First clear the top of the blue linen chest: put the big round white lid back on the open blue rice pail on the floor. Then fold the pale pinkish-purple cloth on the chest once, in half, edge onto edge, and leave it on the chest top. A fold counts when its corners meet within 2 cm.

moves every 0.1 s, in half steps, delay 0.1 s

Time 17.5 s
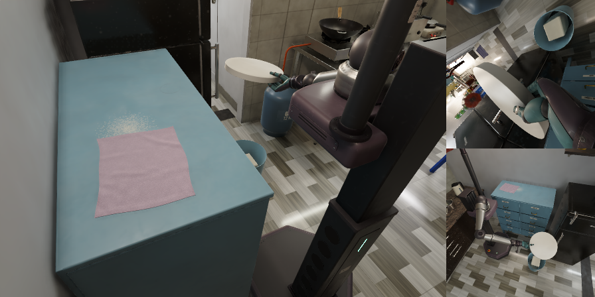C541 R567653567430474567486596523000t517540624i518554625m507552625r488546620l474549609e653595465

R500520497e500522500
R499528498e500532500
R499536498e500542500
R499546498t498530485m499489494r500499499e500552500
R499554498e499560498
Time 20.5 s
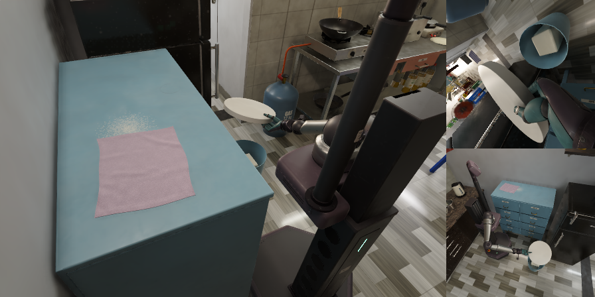C541 R567717567430473567486596523000t516540624i516554625m505551625r488544620l473549609e652657465

R500558500e499562498
R500554497e500560500
R500556497t496529485i503481491e499562498
R500552497e502558499
R499554498e500560500
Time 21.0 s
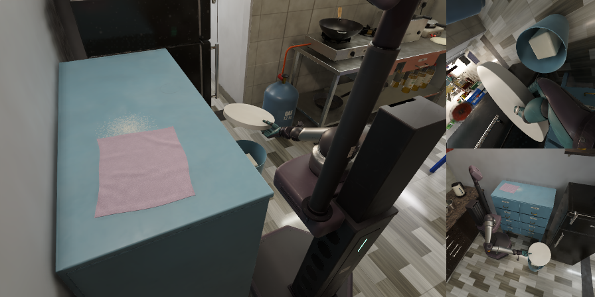C541 R567729567430473567486596523000t516539624i520554625m505551625r488545620l473549609e652671465

R500558500i500484493m500489494e500562500
R499560498t496530485i499485493r501497498l502499499e499564498
R499560498i498486494m499489493e499564498
R499558498i496488495m498488493r501496498l502499499e499564498
R499556498e499562498
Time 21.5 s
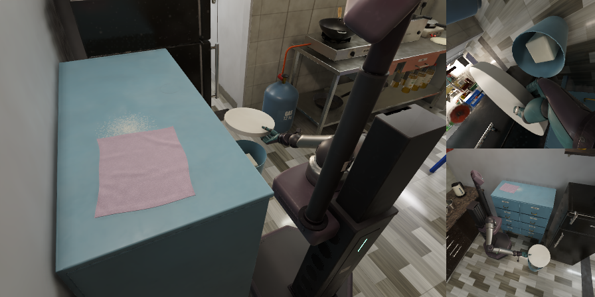C541 R567741567430473567486596523000t517539624i523554625m504550624r488546620l475549608e652683465

R500552500i497486494m501492496r501497498l498501501e502558499
R502548499i498485493m502494497l498502501e503556497
R502540499e506552498
R500532497i499484493m501492496r500498499l499500500e505542496
R499522498e502532499
